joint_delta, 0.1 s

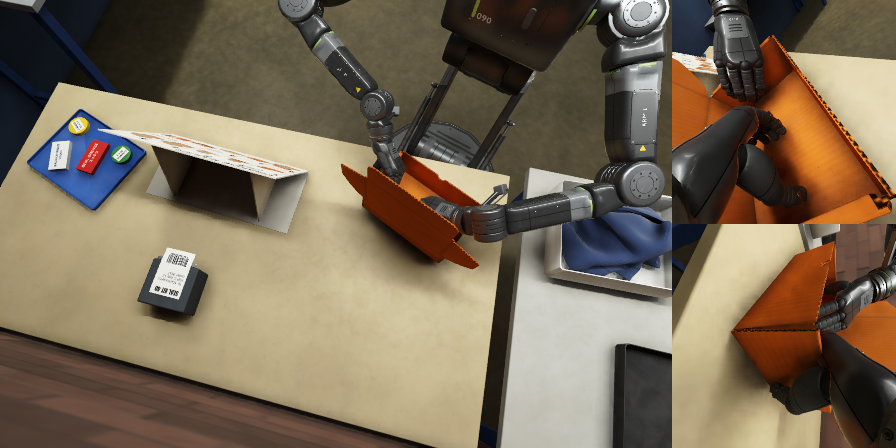R joints 67 44 -100 115 20 -36 6, 444 -72 823, 60 -8 -80, 12 99 -1, 6, tips 19 36 123, 21 56 123, 4 57 123, -12 60 122, -28 62 109. L joints 58 36 -71 86 95 -63 -59, 445 93 816, 1 -1 -100, 11 99 -1, 75, tips 15 -1 124, 20 -92 126, 4 -89 125, -12 -91 121, -27 -93 108. Torso joints 305. Base. Camera 866 85 1818, -26 -19 -95, -54 84 -2

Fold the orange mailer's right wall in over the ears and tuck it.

R445500517484416511516494t499502500i500501500m500500500r500500500l500500500 L493496494489496502491496t500496501i500502500m500498501r500500500l500501500 T498 B500500500
